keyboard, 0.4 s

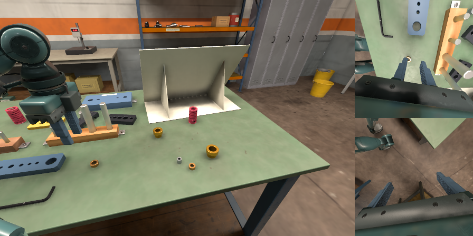R 442 148 169, 0 100 -1, 34 1 94, 110. L -268 245 298, -1 100 1, -3 -1 100, 32. Base. Head 14 33. Camera 346, 0 55 84, 100 0 0

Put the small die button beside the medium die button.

L> d109 f12 s23 e5
